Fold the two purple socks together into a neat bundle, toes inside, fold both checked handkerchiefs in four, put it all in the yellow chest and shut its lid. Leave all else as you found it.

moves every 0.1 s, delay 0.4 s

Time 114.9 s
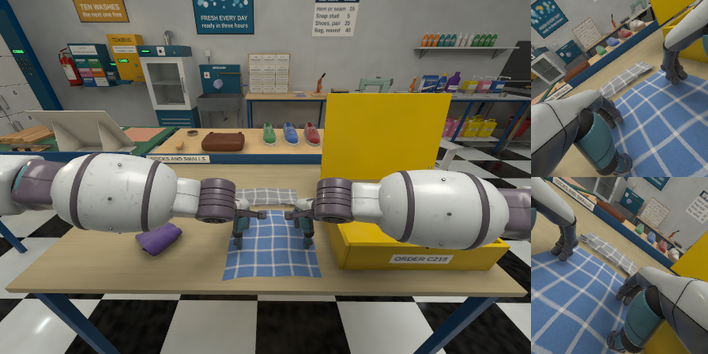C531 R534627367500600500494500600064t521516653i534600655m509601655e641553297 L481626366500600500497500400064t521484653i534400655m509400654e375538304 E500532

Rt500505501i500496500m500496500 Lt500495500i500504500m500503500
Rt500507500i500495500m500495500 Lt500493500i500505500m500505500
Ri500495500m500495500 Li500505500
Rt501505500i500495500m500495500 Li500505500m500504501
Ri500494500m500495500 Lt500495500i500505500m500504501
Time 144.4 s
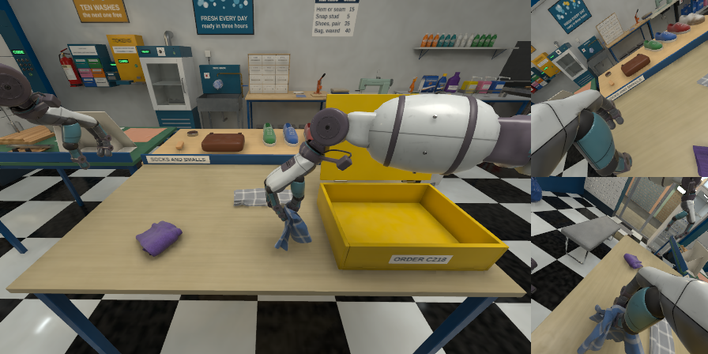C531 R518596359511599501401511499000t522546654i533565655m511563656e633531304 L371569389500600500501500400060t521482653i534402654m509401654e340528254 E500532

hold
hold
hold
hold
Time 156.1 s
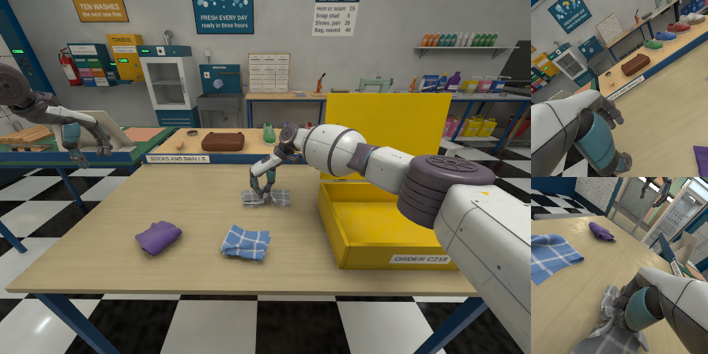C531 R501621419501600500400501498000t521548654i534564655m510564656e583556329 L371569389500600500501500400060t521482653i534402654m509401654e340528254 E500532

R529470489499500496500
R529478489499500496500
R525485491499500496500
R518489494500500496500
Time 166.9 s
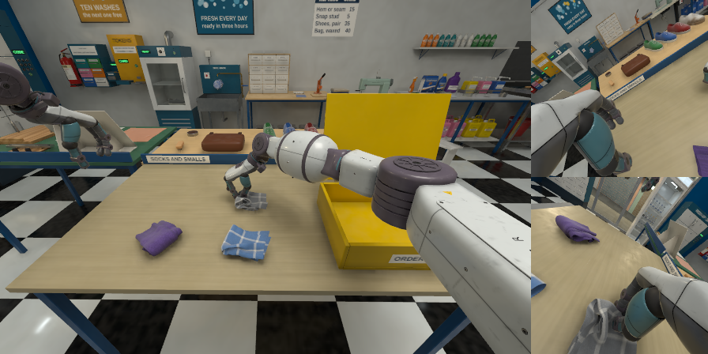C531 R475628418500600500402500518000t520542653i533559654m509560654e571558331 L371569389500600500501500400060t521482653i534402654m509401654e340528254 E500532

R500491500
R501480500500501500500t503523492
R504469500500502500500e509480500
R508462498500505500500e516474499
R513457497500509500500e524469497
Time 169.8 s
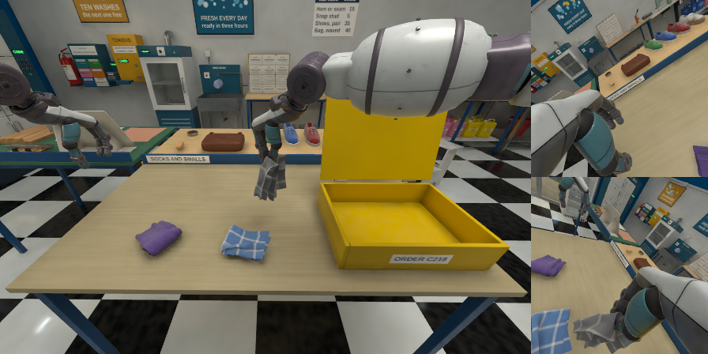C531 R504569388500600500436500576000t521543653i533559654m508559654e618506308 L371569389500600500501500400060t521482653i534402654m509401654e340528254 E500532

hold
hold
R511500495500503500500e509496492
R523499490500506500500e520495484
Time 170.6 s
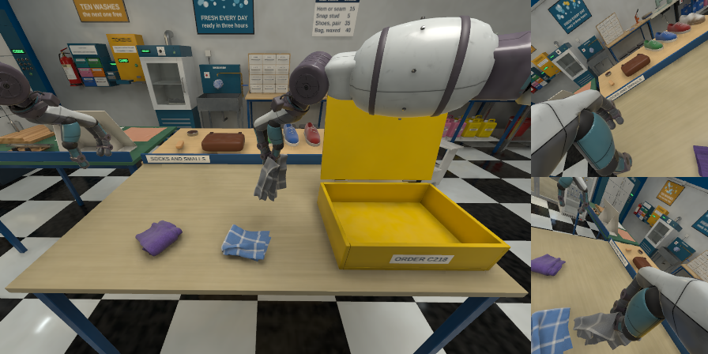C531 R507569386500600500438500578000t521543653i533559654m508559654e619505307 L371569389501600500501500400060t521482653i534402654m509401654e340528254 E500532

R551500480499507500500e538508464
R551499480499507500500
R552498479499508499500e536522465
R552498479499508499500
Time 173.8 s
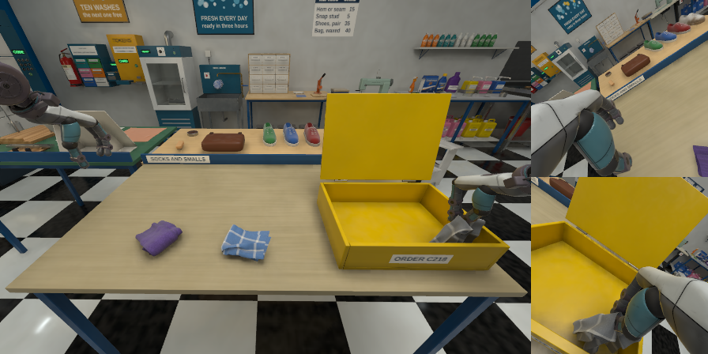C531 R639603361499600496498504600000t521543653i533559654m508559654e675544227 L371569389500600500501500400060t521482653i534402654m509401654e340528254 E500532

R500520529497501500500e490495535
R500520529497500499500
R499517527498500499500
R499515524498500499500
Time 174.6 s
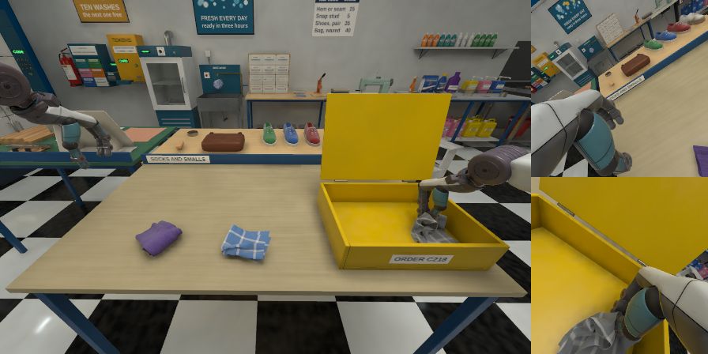C531 R639620383500599486499514599000t521543653i533559654m508559654e668540256 L371569389500600500501500400060t521482653i534402654m509401654e340528254 E500532

Rt501491501i502522501m500518501
Rt500487502i500521500m500519501
Ri500514499m500513500
Rt500496500m500506500
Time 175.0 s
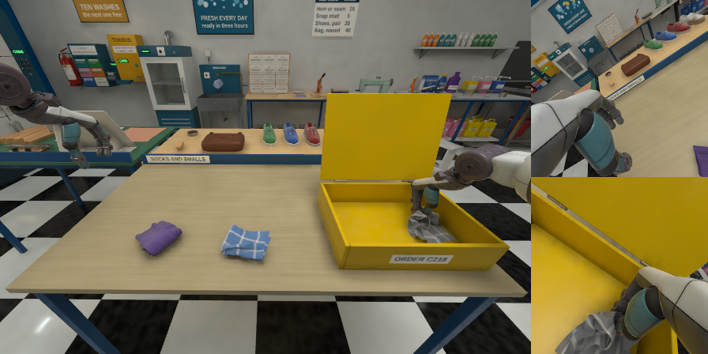C531 R639623388500598482499518598000t521544652i533561654m509561653e665540264 L371569389500600500501500400060t521482653i534402654m509401654e340528254 E500532

Ri500501500
hold
hold
hold
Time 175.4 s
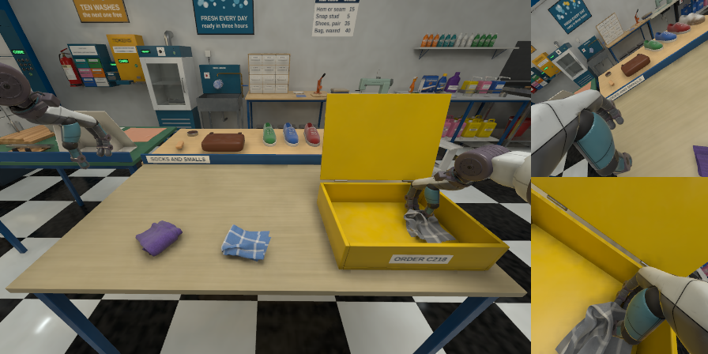C531 R639623389500598483499517598029t521533654i533583654m509582654e665540264 L371569389500600500501500400060t521482653i534402654m509401654e340528254 E500532

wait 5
R500492508
R500482514e495491511
R499466511
R499455500
R496446491
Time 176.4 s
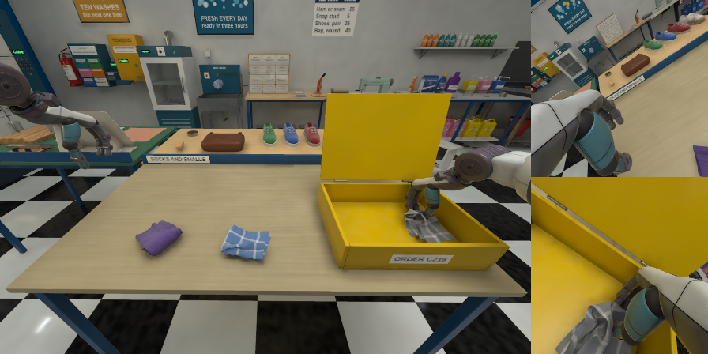C531 R639623389500598483499517598030t521533653i533583655m509583654e665540264 L371569389500600500501500400060t521482653i534402654m509401654e340528254 E500532

R491449486e504486489
R474462486e502487493
R457477488500498500500e500491498
R445491490500493500500e498495503
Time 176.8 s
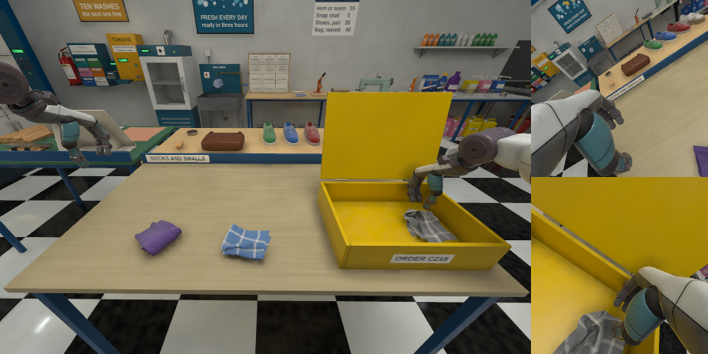C531 R639610391500599483499517599030t521533653i533583655m509582654e664536265 L371568389500600500501500400060t521482653i534402654m509401654e340528254 E500532

R442496491500488501500t500498500i500502500m500502500e496497508
R443500491500485502500t500495500i500505500m500506500e495497510
R444500491500484502500t500493500i500507500m500508500
R443499491501484502500
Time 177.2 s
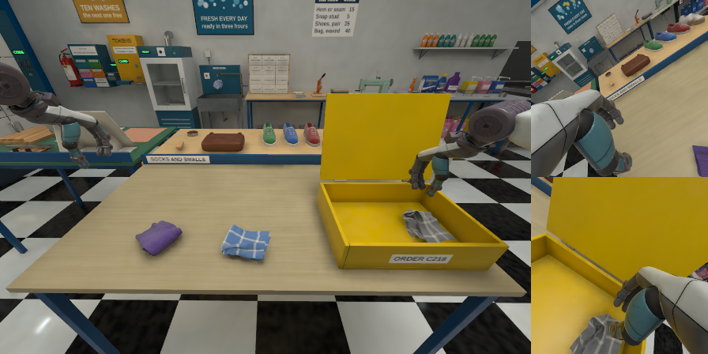C531 R629595387500599484498516599030t521533653i533583655m509583654e665532262 L371569389500600500501500400060t521482653i534402654m509401654e340528255 E500532

R443500491501485502500e492498515
R442500491501485502500e491496516
R442499491501484502500e489496519
R443499491501484502500e488496520
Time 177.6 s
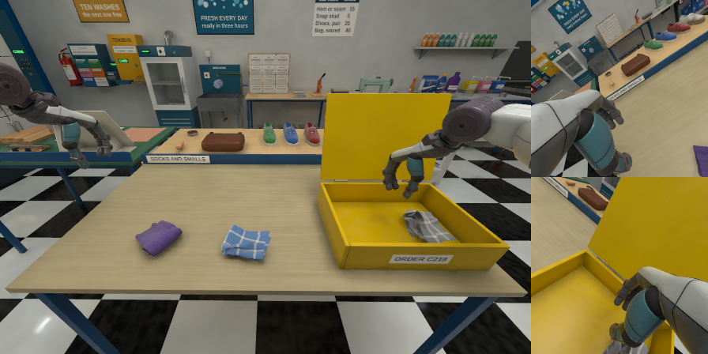C531 R605593383502599485479515596040t521528653i533588655m509588654e663531265 L371569389500600500501500400060t521482653i534402654m509401654e340528254 E500532

R444499491501485502500e486496522
R443500491501485502500e484497524
R443500491501485502500e483497524
R443500491501484503500e482499525
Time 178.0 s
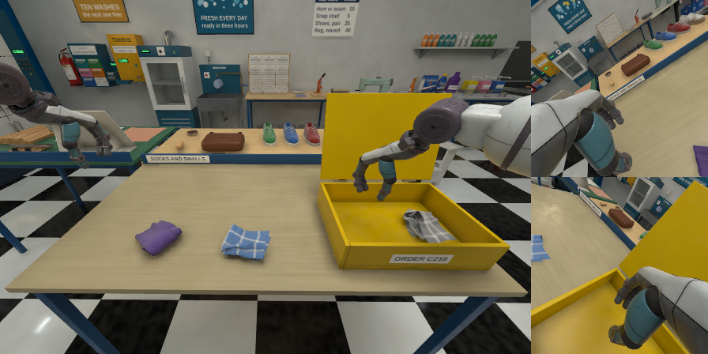C531 R581593379504599487457513590045t521526653i534591655m509591654e659529272 L371569389500600500501500400060t521482653i534402654m509401654e340528254 E500532

R444499491501484502500e480498526
R444498491501485502500e478498527
R443500490501485502500e476500528
R443499491501485502500e473500529
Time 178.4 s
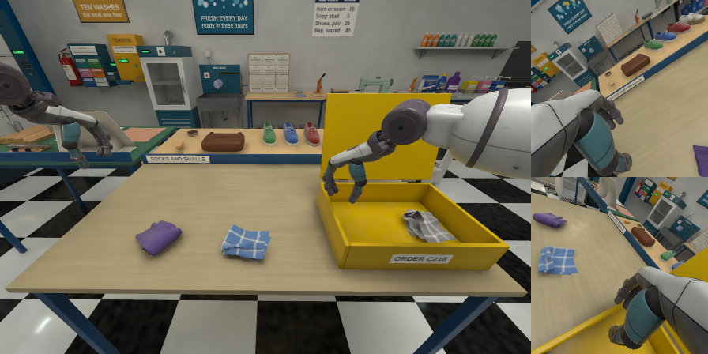C531 R558592375505599490439511578045t521526653i534591655m509591654e653527282 L371568389500600500501500400060t521482653i534402654m509401654e340528254 E500532

R443499491501485502500e471499529
R444500491501485502500e469501529
R444499491501484502500e468501528
R444500491501484502500e466504528
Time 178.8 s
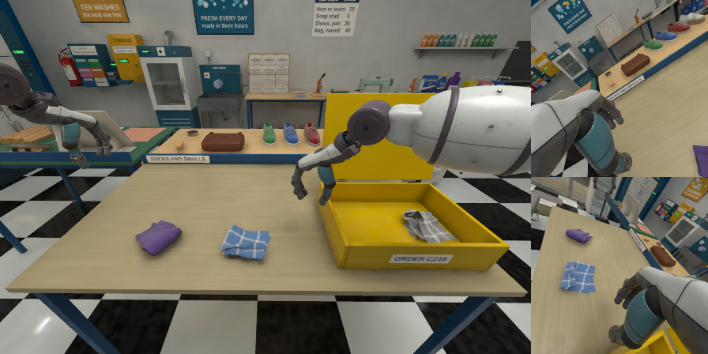C531 R534592371504600493422508563045t521526653i534591655m509591654e643527293 L371569389500600500501500400060t521482653i534402654m509401654e340528254 E500532

R444502491501485502500e465505527
R446509491501485502500e464508526
R450518492502485502500
R459531493501485502500
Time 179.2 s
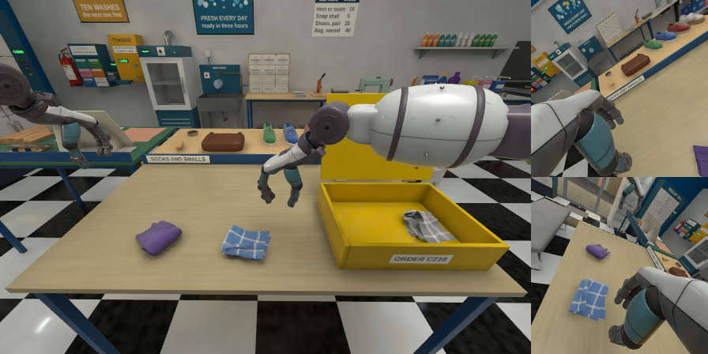C531 R511592367504600495410506544045t521526653i534591655m509591654e630526305 L371569389500600500501500400060t521482653i534402654m509401654e340528254 E500532

R469537496501485502500
R480534497502485502500e483528511
R487526497502486502500e486523508
R493513498501491502500e493514504
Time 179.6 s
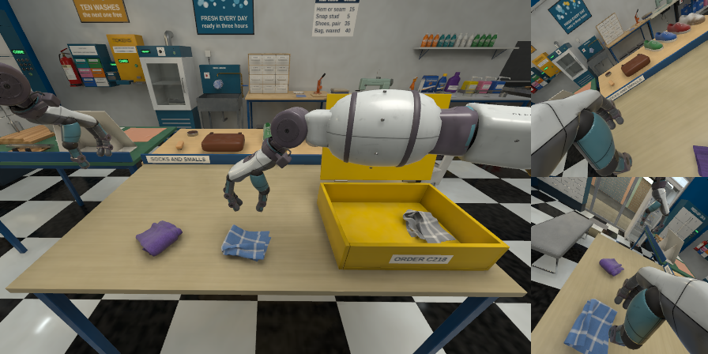C531 R488595364503600497403503523045t521526653i534591655m509591654e615530316 L371569389500600500501500400060t521482653i534402654m509401654e340528254 E500532

R497504499500496501500
R500500500
hold
R500502501500501500500
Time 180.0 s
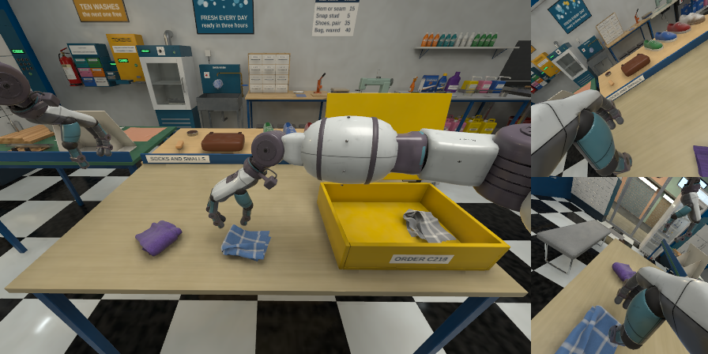C531 R478609362501600500400501502045t521526653i534591655m509591654e606541321 L371569389500600500501500400060t521482653i534402654m509401654e340528254 E500532

R497509502500504500500
R495518503500506500500
R494526504500508500500e495505502
R495530504501508500500e495505502
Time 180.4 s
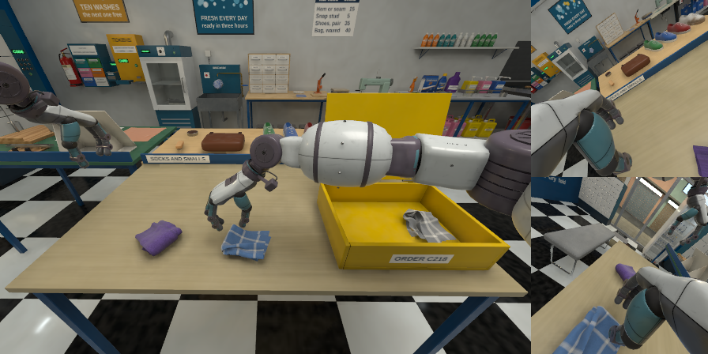C531 R477610362500600500400500498045t521526653i534591655m509591654e605542322 L371568389500600500501500400060t521482653i534402654m509401654e340528254 E500532

R497528503501506500500e495507502
R499525500500504500500e498509501
R500518500
R500513500
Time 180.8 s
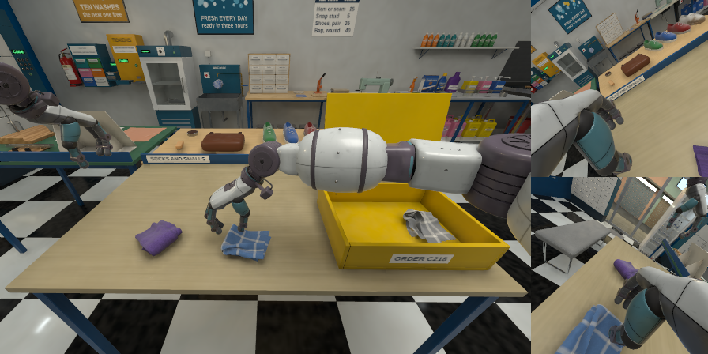C531 R476616363500600499400500506045t521526653i534591655m509591654e604544323 L371569389500600500501500400060t521482653i534402654m509401654e340528254 E500532

R500506500
Rt500502500i500498500m500499500
Rt500505500i500495500m500495500
Ri500495500
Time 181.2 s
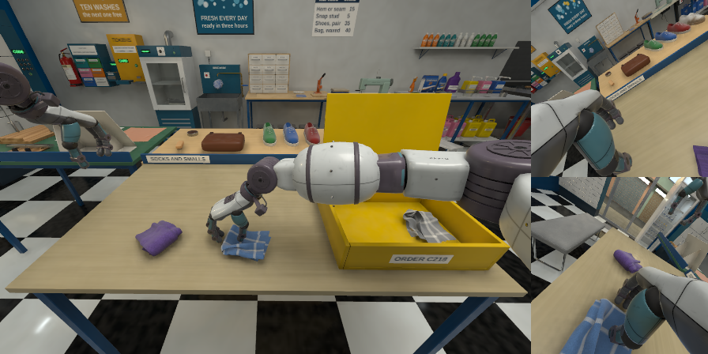C531 R475627364500600499401500512045t521526653i534591655m509591654e603548323 L371569389500600500501500400060t521482653i534402654m509401654e340528254 E500532

Ri500494500m500495500
Rt500504500i500494500m500495500
Rt500504500i500494500m500495500
Rt500505500i500494500m500495500
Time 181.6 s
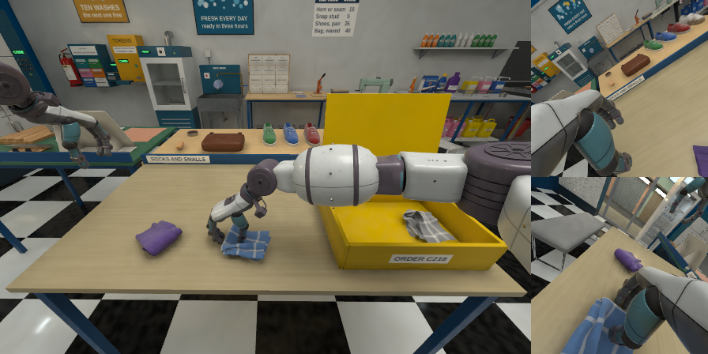C531 R475627364500600500401500512043t521526653i534589655m509590654e602548324 L371569389500600500501500400060t521482653i534402654m509401654e340528254 E500532

Rt500505500i500494500m500495500
Rt500506500i500494500m500495500
Rt500506500i500494500m500495500
Rt500501500i500494500m500495500
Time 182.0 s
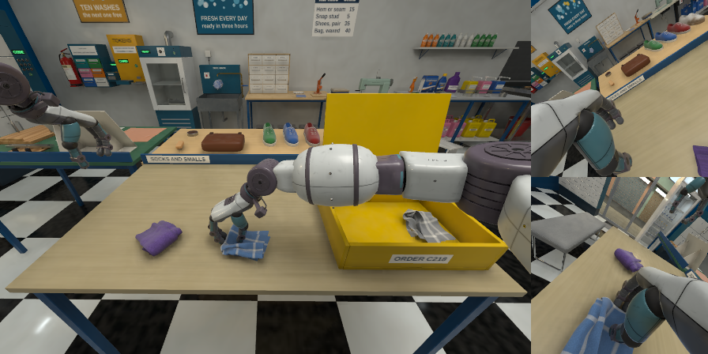C531 R475627364501600500401501512033t521529653i534582655m509583654e602548324 L371569389500600500501500400060t521482653i534402654m509401654e340528254 E500532

Ri500493499m500495500
Ri500493499m500495500
Ri500494500m500495500
Ri500495500m500495500
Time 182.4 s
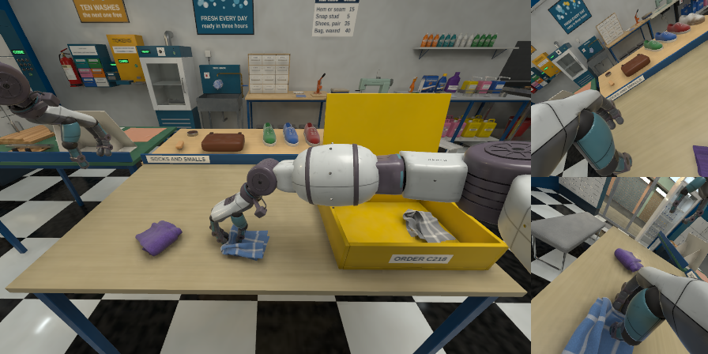C531 R475627364501600500401501512024t521532654i534575655m509576654e602548324 L371569389500600500501500400060t521482653i534402654m509401654e340528255 E500532

Ri500494500m500495500
Ri499494499m500495500
Ri499495499m500494500
Rm500494500
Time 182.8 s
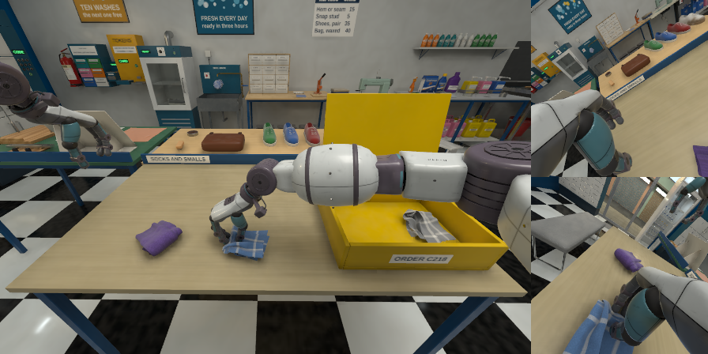C531 R475627364501600500401501512017t521531654i534567655m509570655e602548324 L371569389500600500501500400060t521482653i534402654m509401654e340528254 E500532

Rt501513498i499494498m499496498
Rt502523495i497490496m499493495
Rt503530492i496488495m499491494
Rm499491495
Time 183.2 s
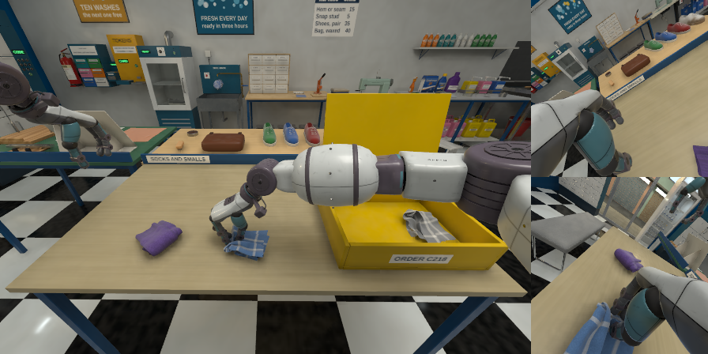C531 R475627364501600500401501512013t521531654i534562655m509565655e602548324 L371569389500600500501500400060t521482653i534402654m509401654e340528254 E500532

hold
Rm498490495
Rt504522493m498489495
hold
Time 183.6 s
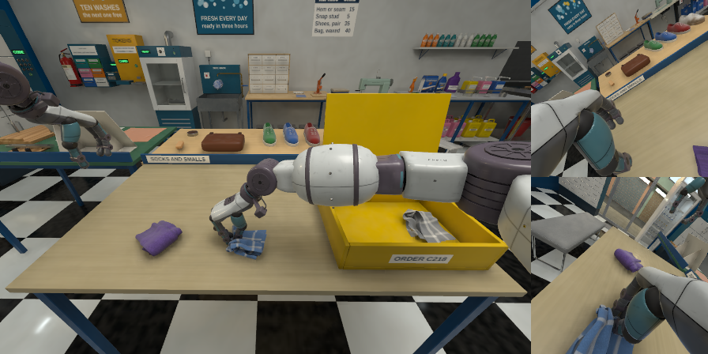C531 R474627364500600500401500512001t519540652i533560654m509561653e602548324 L371569389500600500501500400060t521482653i534402654m509401654e340528254 E500532

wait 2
R501497500
R502488500500501500500
R503477500
R505468500500503500500e506478497
R510461498500507500500t504521493
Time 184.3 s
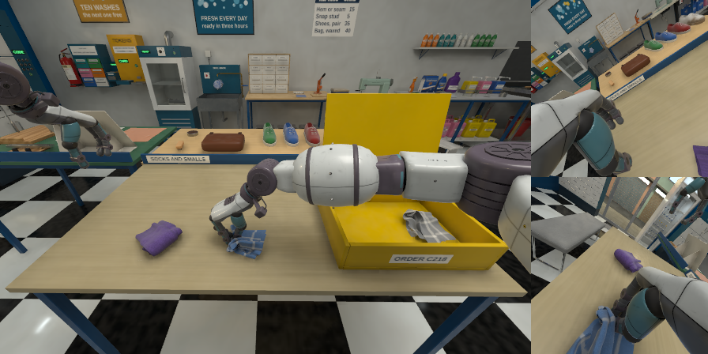C531 R474627364500600500401500512000t519541652i533560654m508561654e602548324 L371569389500600500501500400060t521482653i534402654m509401654e340528254 E500532

R515456498500511500500
R520456497500513500500e523468486
R524456499500514500500e524468484
R528459500499514500500m499490494e526470481
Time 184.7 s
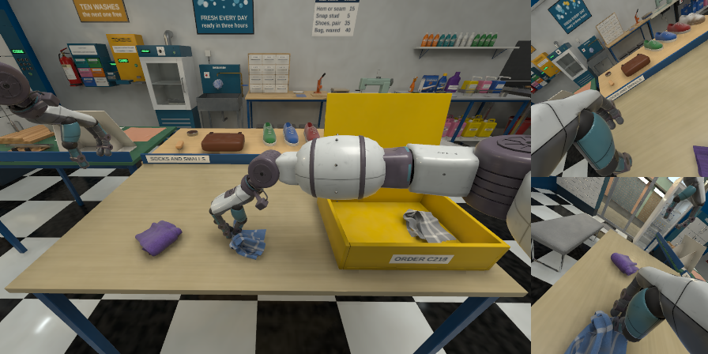C531 R476619364500600500401500514000t519542652i533560654m508560654e605543322 L371569389500600500501500400060t521482653i534402654m509401654e340528254 E500532

R532461501499514500500
R535464501500514500500
R537465501500514500500
R537467501500513499500e527480475
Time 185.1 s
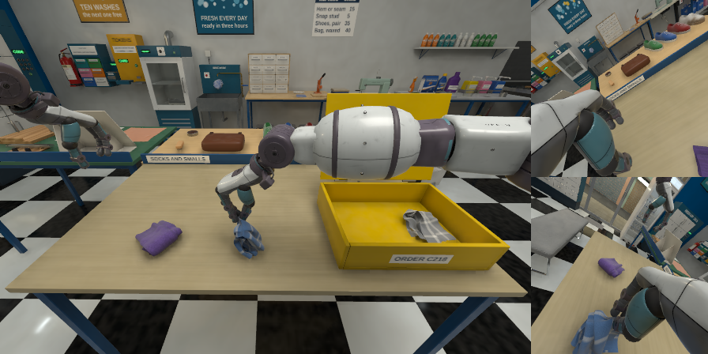C531 R483601363500600501405500532000t519542652i533560654m508560654e613530317 L371569389500600500501500400060t521482653i534402654m509401654e340528254 E500532

R537468502499513499500e523480476
R533470502500514499500
R529474502500514500500
R523480501500514500500
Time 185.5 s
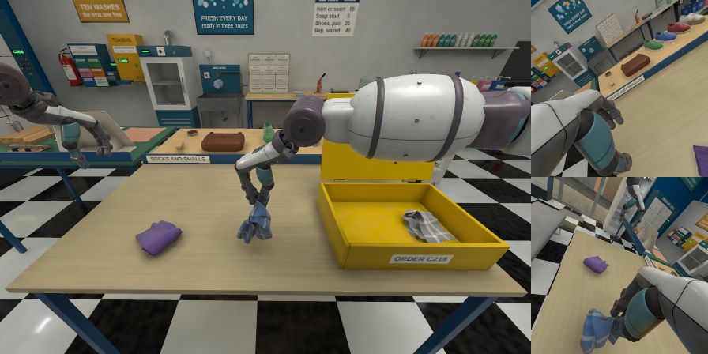C531 R498585364499600500414499550000t520542652i533560654m507559653e625521308 L371569389501600500501500400060t521482653i534402654m509401654e340528254 E500532

R517485501500513499500
R509492501500508499500
hold
hold
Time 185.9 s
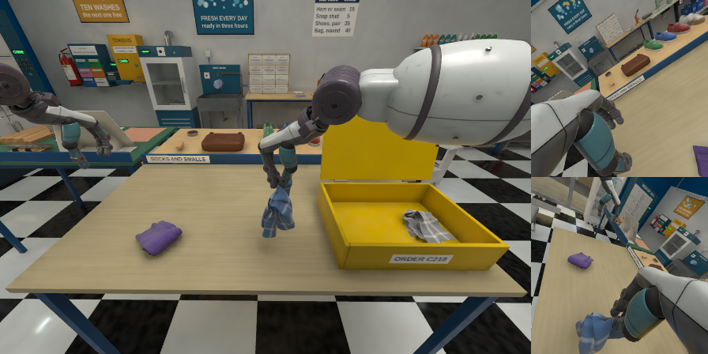C531 R513572364499600500427499568000t520543652i533560654m507559653e636514297 L371569389500600500501500400060t521482653i534402654m509401654e340528254 E500532

R500500500
hold
hold
hold
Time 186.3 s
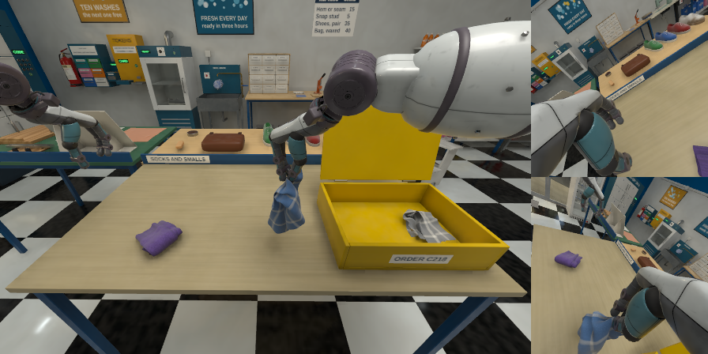C531 R516569365500600500434500575000t520543652i533560654m507559653e637512295 L371569389500600500501500400060t521482653i534402654m509401654e340528254 E500532

hold
hold
hold
hold
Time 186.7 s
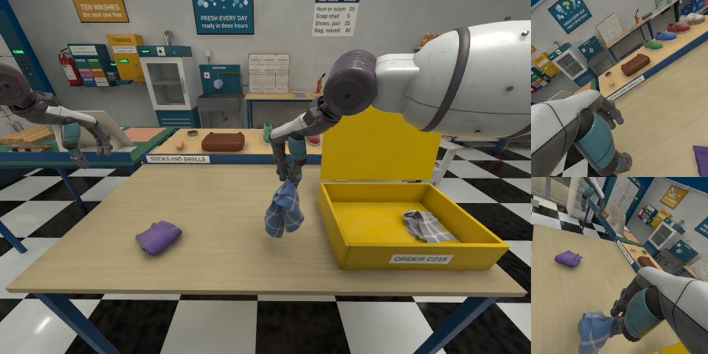C531 R516569364500600500434500575000t520543652i533560654m507559653e637512295 L371569389500600500501500400060t521482653i534402654m509401654e340528254 E500532

hold
hold
hold
hold
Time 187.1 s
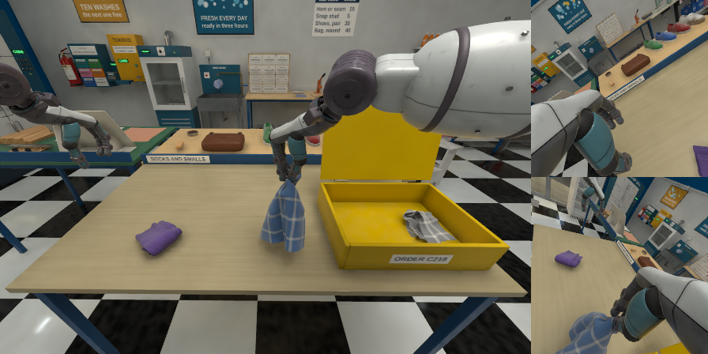C531 R516569364500600500434500575000t520543652i533560654m507559653e637512295 L371569389500600500501500400060t521482653i534402654m509401654e340528254 E500532

hold
hold
hold
hold
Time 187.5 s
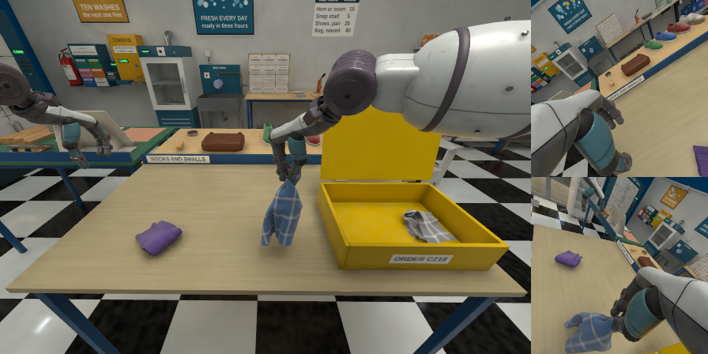C531 R516569364500600500434500575000t520543652i533560654m507559653e637512295 L371569389500600500501500400060t521482653i534402654m509401654e340528254 E500532

hold
hold
hold
hold
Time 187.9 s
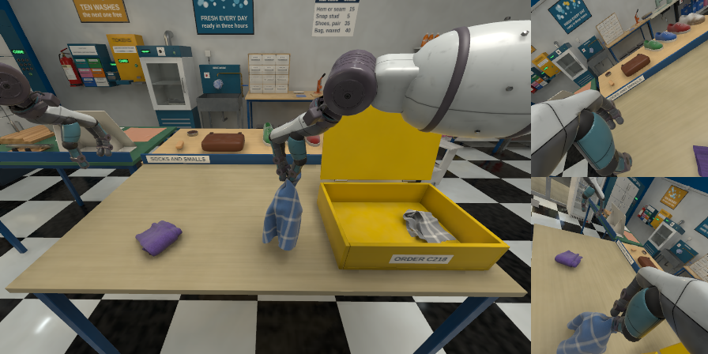C531 R516569364500600500434500575000t520543652i533560654m507559653e637512295 L371569389500600500501500400060t521482653i534402654m509401654e340528254 E500532

hold
hold
hold
hold
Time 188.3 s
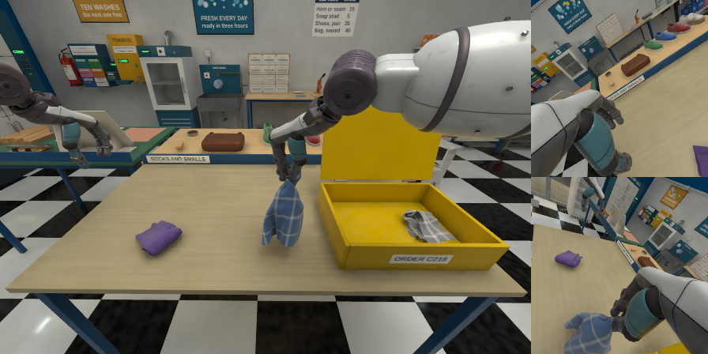C531 R516569364500600500434500575000t520543652i533560654m507559653e637512295 L371569389500600500501500400060t521482653i534402654m509401654e340528254 E500532

R511500500500505500500e505496493
R523499499500511500500
R536498498500513500500
R544499498500513500500
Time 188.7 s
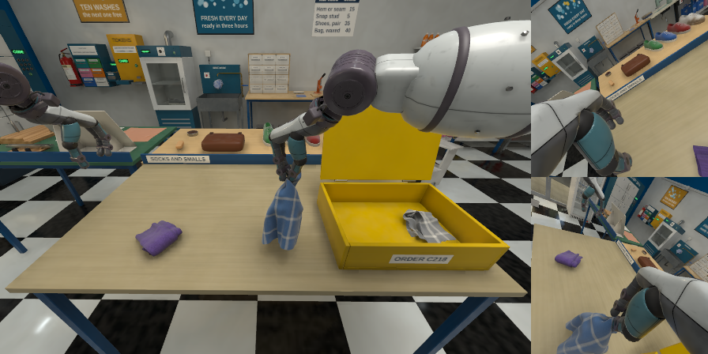C531 R516569364500600500434500575000t520543652i533560654m507559653e637512295 L371569389500600500501500400060t521482653i534402654m509401654e340528254 E500532

R549499498500513500500e527506470
R551498498500513500500e527505467
R552498498500513500500e525507467
R552499498500513499500e523508468
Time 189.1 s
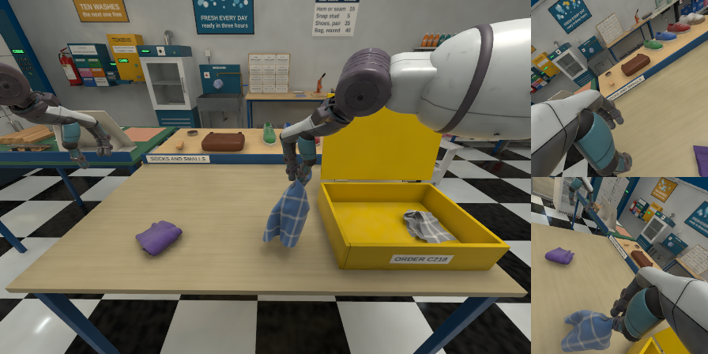C531 R525569364500600500443500582000t520543652i533560654m507559653e642512290 L371569389501600500501500400060t521482653i534402654m509401654e340528254 E500532

R552498498500513499500
R552498497499513499500
R552500495499513499500
R548504493500513500500e518521471
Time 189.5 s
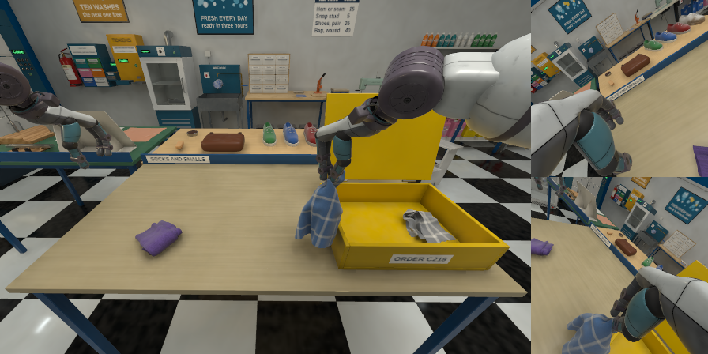C531 R545568363499600500459500591000t520543652i533560654m507559653e653515277 L371569389500600500501500400060t521482653i534402654m509401654e340528254 E500532

R536520489500513500500
R522536486500513499500
R509546486500511499500
R502548488500509499500
